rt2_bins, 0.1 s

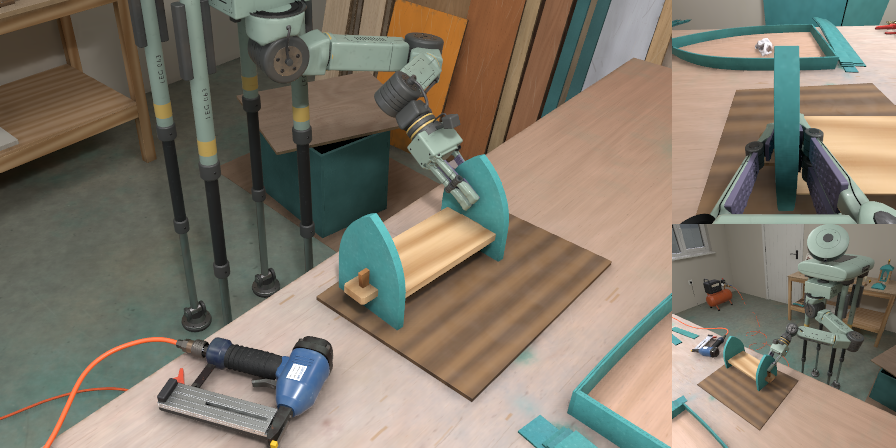R 758 74 119, 85 6 -53, 6 -100 -1, 21. Base. Camera 1493 -825 884, -64 49 -59, 62 79 0

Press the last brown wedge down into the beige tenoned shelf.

0 128 128 127 128 128 128 210 128 128 128
